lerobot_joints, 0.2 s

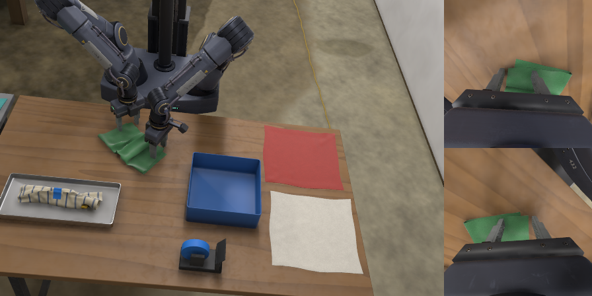R joints 5 36 35 130 -58 47 37, 311 -93 16, 0 0 -100, -65 76 0, 59. L joints -10 46 21 105 -45 50 -54, 419 31 17, 0 0 -100, 91 -42 0, 58. Torso joints 414. Base. Camera 1541 139 1248, -68 7 -73, -3 99 12
{"right_j1.pos": 5.4, "right_j2.pos": 36.2, "right_j3.pos": 35.3, "right_j4.pos": 130.1, "right_j5.pos": -57.8, "right_j6.pos": 46.8, "right_j7.pos": 36.8, "right_grip.pos": 54, "left_j1.pos": -10.2, "left_j2.pos": 46.0, "left_j3.pos": 20.7, "left_j4.pos": 105.0, "left_j5.pos": -44.7, "left_j6.pos": 50.1, "left_j7.pos": -53.5, "left_grip.pos": 53, "t1.pos": 413.9, "forward.pos": 0.0, "left.pos": 0.0, "turn_left.pos": 0.0}

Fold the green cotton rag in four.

{"right_j1.pos": 5.2, "right_j2.pos": 36.6, "right_j3.pos": 34.8, "right_j4.pos": 130.4, "right_j5.pos": -58.7, "right_j6.pos": 46.1, "right_j7.pos": 37.4, "right_grip.pos": 50, "left_j1.pos": -10.2, "left_j2.pos": 46.5, "left_j3.pos": 20.5, "left_j4.pos": 105.1, "left_j5.pos": -45.1, "left_j6.pos": 49.7, "left_j7.pos": -53.5, "left_grip.pos": 50, "t1.pos": 413.9, "forward.pos": 0.0, "left.pos": 0.0, "turn_left.pos": 0.0}
